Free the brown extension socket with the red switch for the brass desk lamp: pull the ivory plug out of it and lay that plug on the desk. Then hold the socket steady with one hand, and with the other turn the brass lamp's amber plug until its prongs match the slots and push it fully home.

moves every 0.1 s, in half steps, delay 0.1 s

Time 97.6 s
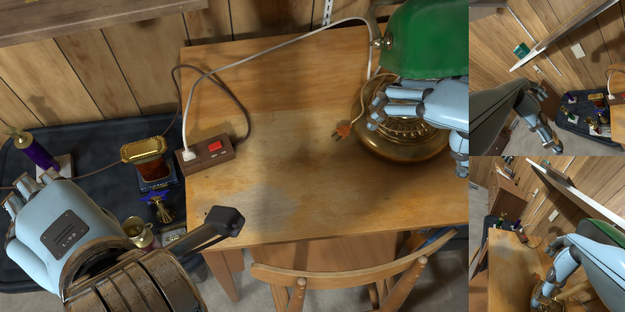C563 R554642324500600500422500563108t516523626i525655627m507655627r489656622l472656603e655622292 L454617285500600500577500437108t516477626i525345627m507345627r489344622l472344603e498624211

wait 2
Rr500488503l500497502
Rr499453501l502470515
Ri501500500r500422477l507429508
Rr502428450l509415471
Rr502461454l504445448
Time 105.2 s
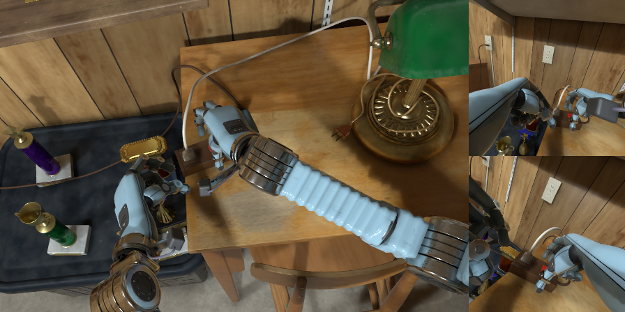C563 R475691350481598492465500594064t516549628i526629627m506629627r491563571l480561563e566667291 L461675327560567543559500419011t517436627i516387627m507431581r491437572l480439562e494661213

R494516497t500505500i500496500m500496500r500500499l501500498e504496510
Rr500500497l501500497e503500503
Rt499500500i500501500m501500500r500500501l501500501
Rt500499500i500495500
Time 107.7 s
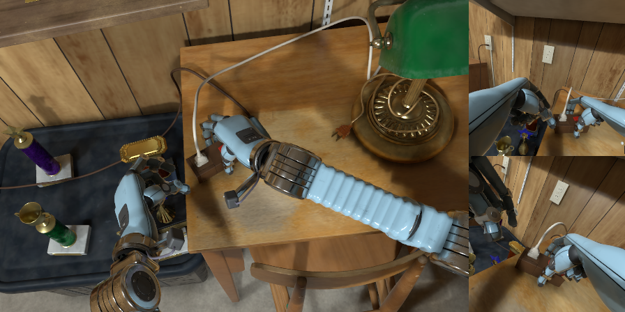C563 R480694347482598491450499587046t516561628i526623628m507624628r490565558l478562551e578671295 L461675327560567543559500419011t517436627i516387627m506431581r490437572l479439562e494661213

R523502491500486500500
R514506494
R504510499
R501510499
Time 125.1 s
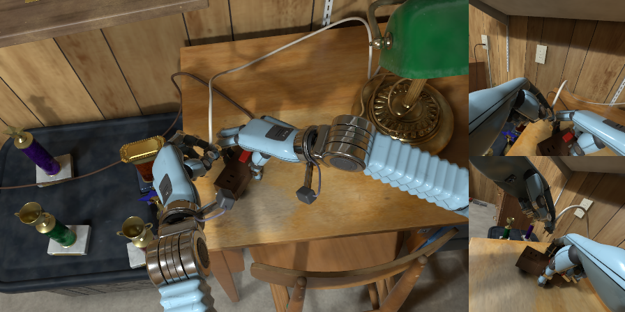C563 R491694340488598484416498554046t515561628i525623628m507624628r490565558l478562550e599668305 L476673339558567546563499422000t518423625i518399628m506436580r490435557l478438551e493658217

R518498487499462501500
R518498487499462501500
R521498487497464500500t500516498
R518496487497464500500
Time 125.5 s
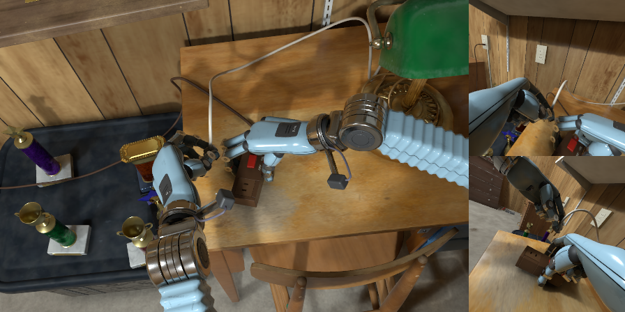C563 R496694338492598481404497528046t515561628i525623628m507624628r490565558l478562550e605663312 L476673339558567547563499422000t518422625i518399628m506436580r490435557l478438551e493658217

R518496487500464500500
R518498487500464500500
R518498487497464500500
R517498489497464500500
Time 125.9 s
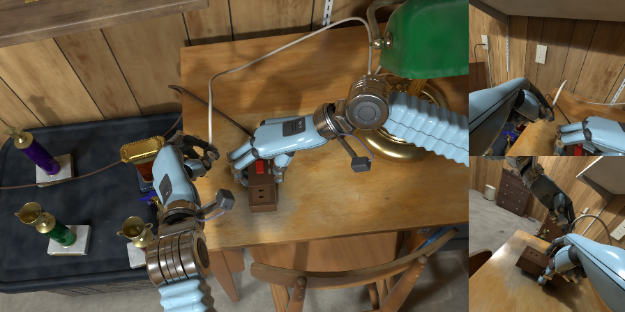C563 R500694335497598480400498504044t515563628i525623628m507624628r490565558l478562550e606658316 L475673339558567547563499422000t518422625i518399628m506436580r490435557l478438551e493658217

R517498489500464500500
R517498486500464500500
R517498486500464500500 L501500501
R517498486500464500500 L509500508497502506500
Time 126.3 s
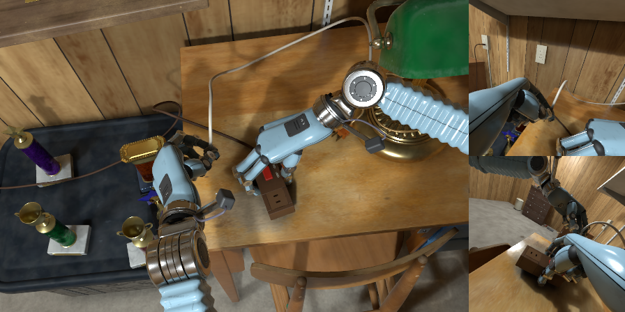C563 R505694332503598479404497472044t515563628i525623628m507624628r490565558l478562550e603655319 L476673339558567547563499422000t518423625i518399628m506436580r490435557l478438551e493658217

R517498486499466499500 L517502517493506510500
R517498486499464499500 L524504527490508516500
R515498487500464500500 L530506532489508520500e496474533
R515498487500464500500 L531506534487508518500e490466533
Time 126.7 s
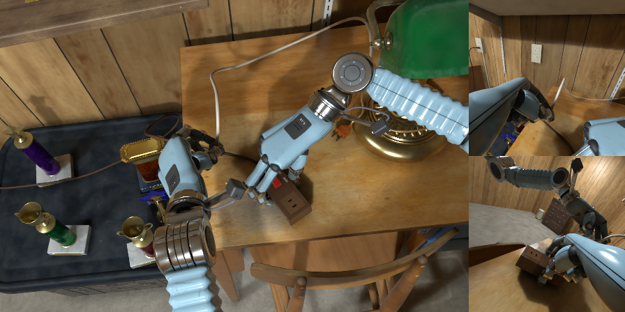C563 R509694329509598481415497447044t515563628i525623628m507624628r490565558l478562550e596652321 L479674342555573541560500420000t518423625i518399628m506436580r490435557l478438551e493656221

R517498486500464500500 L530506532487508518500e497468537
R517498486499464499500 L530506532489508520500e509472540
R517500486500464497500 L533506532489508520500
R514500486501466499500 L531506534487508518500
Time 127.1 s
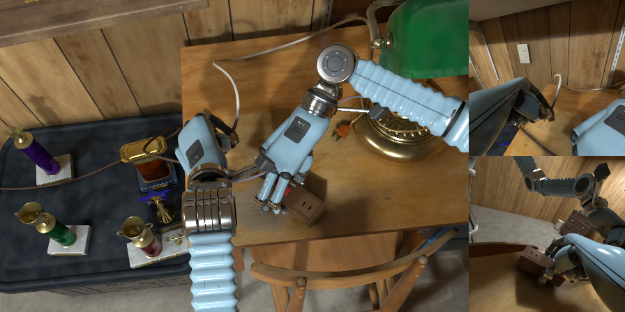C563 R513693326513598483433496426044t515563628i525623628m507624628r490565558l478562550e588648323 L485677350545584531555501416000t518423625i518399628m506436580r490435557l478438551e493649229

R513502487500470500500 L530506532487508518500
R511502491500478500500 L527504527490508516500
R507500493501484499500t499514497i500484498 L520504520493506513500
L510502510
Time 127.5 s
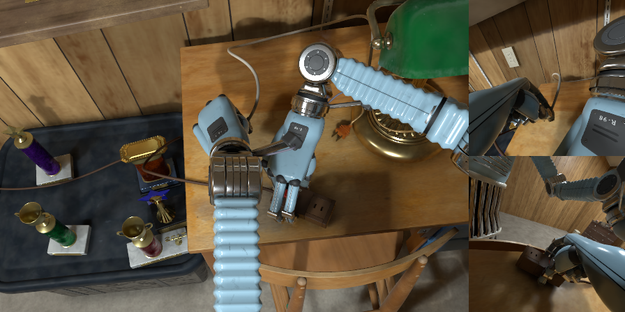C563 R516694324516598486450496414044t515563628i525623628m507624628r490565558l478562550e582645323 L491678356536591521550500413000t518423625i518399628m506436580r490435557l478438551e497643238

Lt499481492i504525491m501501496
hold
R501500499499498499500
L500498500
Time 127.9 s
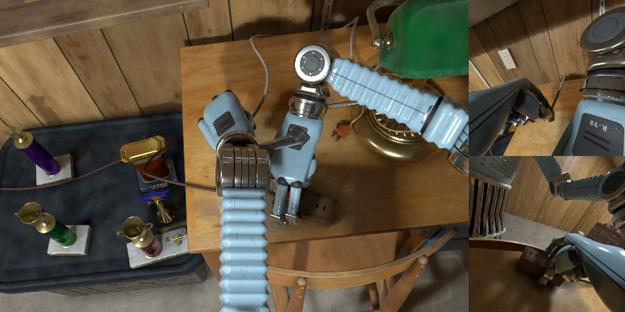C563 R516694324517598488454497411046t513561628i526622628m507624628r490565558l478562550e581645323 L492679357533593518548500412000t518423626i519399628m506435580r490435557l478438551e499642240

hold
hold
hold
hold
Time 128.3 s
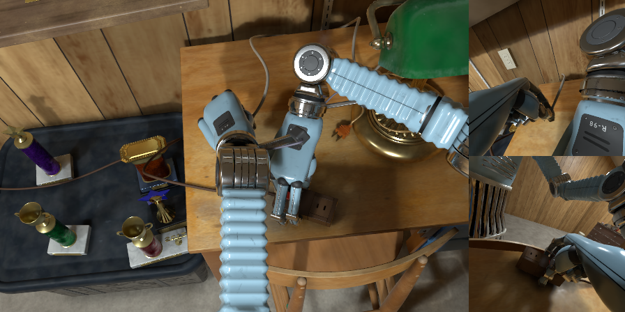C563 R516694324517598487455496411046t513561628i526622628m507624628r490565558l478562550e580644323 L492679358533593518548500412000t518423626i519399628m506435580r490435557l478438551e499642240

Rt502516498
hold
hold
R501502501497500503500
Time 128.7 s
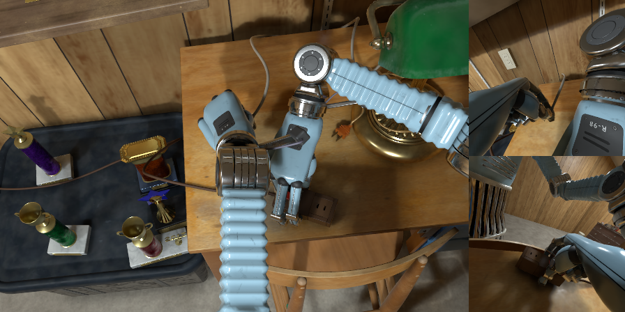C563 R516694324517598487455497411045t513562628i526623628m507624628r490565558l478562550e580644323 L492679358533593518548500412000t518423626i519399628m506435580r490435557l478438551e499642240

R503504503493500507500
R504506501490500510500
R504506501490502510500t501513498i498486498m500486498
R503504500493502507500t501506499i499494499m500493499
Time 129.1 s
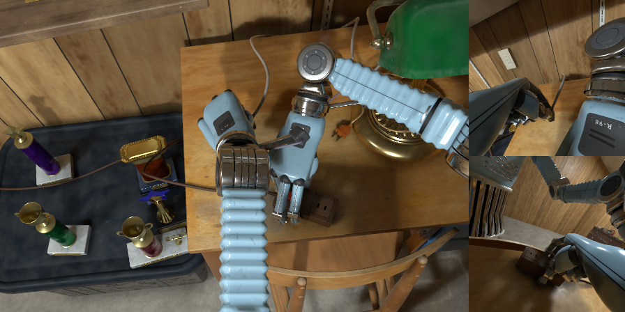C563 R517695324512598483455490411044t514563628i526623628m507624628r490565558l478562550e580645322 L492679358533593518548500412000t518423626i519399628m506435580r490435557l478438551e499642240

Rt500500499i500501500m500501500
Rt500497499i501502500m500502500
Rt500495499i500503500m500503500
Rt501482500i500511500m500511500r500500502l500500502
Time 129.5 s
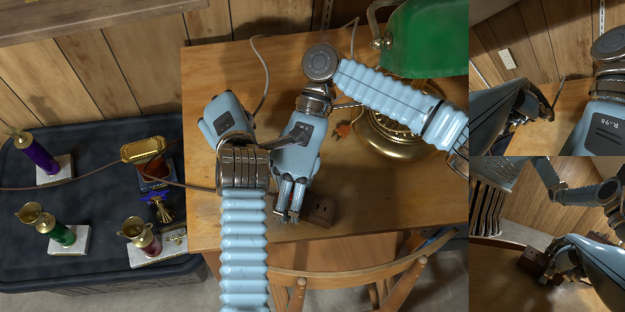C563 R517695324509598480455486412048t514562628i526626628m507627628r490565558l478562550e580646322 L492679358533593519548500412000t518423626i519399628m506435580r490435557l478438551e499642240

Rt502482500i500512499m500512499r500498508l501499507
Rt502485500i500507499m500505499r500499506l501499505
Rt501491499i500497499m500496499r500497506l501499507
Rt501495499i500492500m500491500r500498505l501500505
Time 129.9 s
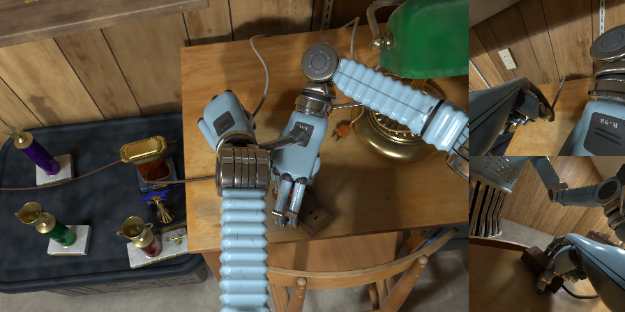C563 R516695324509598480455486412076t516546628i526638627m507638627r491563564l479561556e580646322 L492679357533593519548500412000t518423626i519399628m506435580r490435557l478438551e499642240

Rt501497499r500499505l501500505 Lt500480491i503525490
Rt500499499i499495500r500500504
Rt500499500r500501503
Rt500499500r499501502
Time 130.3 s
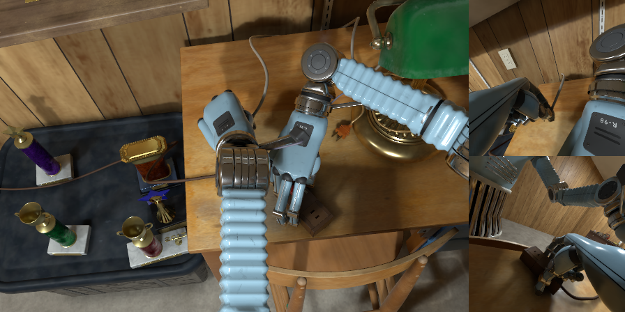C563 R516695324509598480455486412069t517545628i526630627m507630627r491562570l479561562e580646322 L492679357533593519548500412000t518423626i518399628m506435580r490435557l478438551e499642240

Rt499500500m500499500
Rt500504501i500497501m500497500r500501498l501500498
Rt500508501i500495501m500495500r500500496l501500496
hold
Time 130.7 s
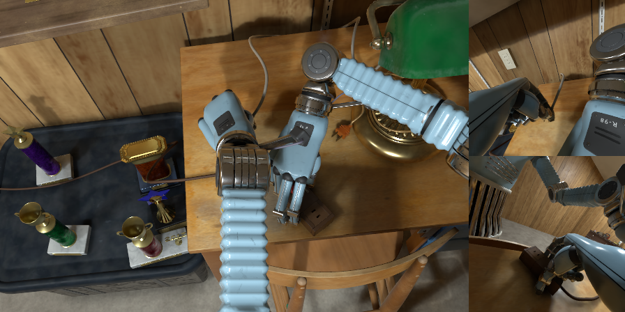C563 R517695324509598480455486412065t516547628i525628628m507627627r491563570l479561561e580646322 L492679358533593519548500412000t518423626i517399628m506435580r490435557l478438551e499642240

Ri500496500r500500496l501500496
R500506497r500500496l501500497
Rt500503500i500497500r500500496l501500497 L501500499
Rt500502500i500498500m500501500r499500496l500500497 L499500499
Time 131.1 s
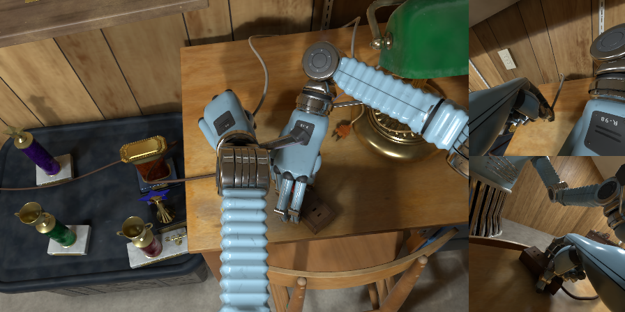C563 R517695325509598480455486412061t516549628i526627628m507624628r491562565l480561557e580645322 L492679358533593519548500412000t518423626i517399628m506435580r490435557l478438551e499642240

Rt500501500r499501497
Rt500501500i500499500m500502500r499502499
Rt500501500r500501501l501500501
R501504496501500504500t500501500i500499500m499500500r500500501l500500501 L503500500
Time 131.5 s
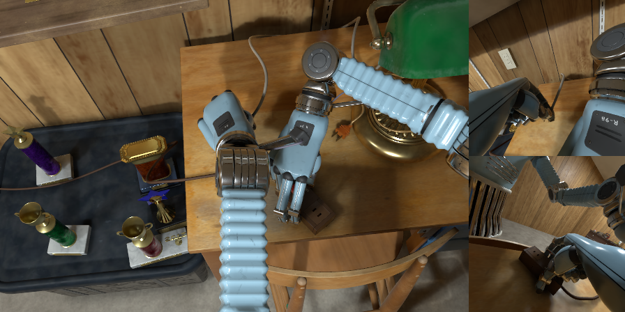C563 R517695324509598480455486412062t516548628i526627628m507626627r490563562l479561554e580645322 L492679357533593519548500412000t518423626i517399628m506435580r490435557l478438551e499642240

R506504494506500511500t500501500i500499500m500499500r500499500l500500499
R510502493513500518500l500500499
R511502491517500523500i500499500 L500498500
R513500490519500527500m500499500 L503502503497496500500
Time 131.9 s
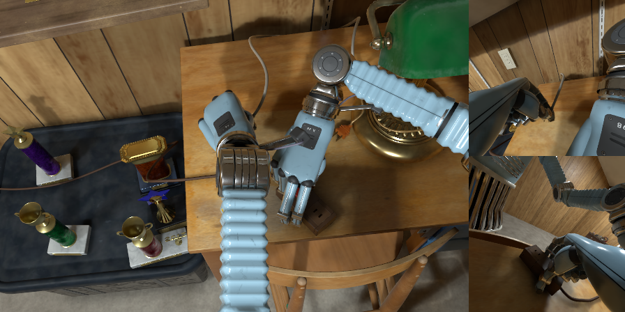C563 R517695324499599488456489411063t516548628i526628628m507625628r491562562l478561554e587648322 L492679357533593518548500412000t518423626i517399628m506435580r490435557l478438551e499642240

R514498491520502528500 L507506504493490499500
R514498491521502530500 L516510507490482499500
R513496490521500530500 L518516510487476496500e528480531
R513496490520500528500e562516485 L521520513483474494500e533466541
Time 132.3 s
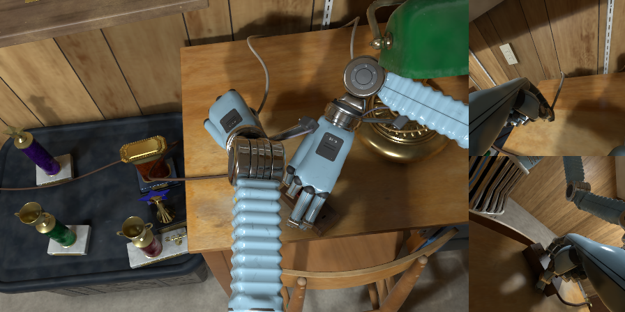C563 R519694323478597504457494410061t516548628i526627627m507625628r491562562l478561554e602654320 L495681359533593516556494418000t518423626i517399628m506435580r490435557l478438551e502641243

R513498493519502527500e558514484 L523520514483472494500e543456548
R510500493516500524500 L523520511484474496500e550452546
R508500494511500517500t500502500m500498500r500501506l501499506 L517516508487478496500e553450543
R504500496507500510500t500504500m500495500r500501509l502499509 L511516506491484497500e548462536
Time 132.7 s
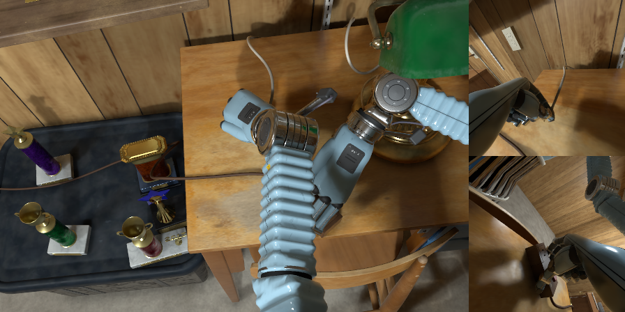C563 R521694322460590518457499410061t516549628i526627628m507624628r491562563l478561555e614657316 L500686361534593511571482432000t518423626i517399628m506435580r490435557l478438551e511632253

Rt500504500m500495500 L507516504494492500500e541474524
Rt500499500m500495500 L504518501e534484520
Rm500499500 L501520499e531488514
Rt500505500i500496500m500497499r500500499l500501499 L499514499e523492508
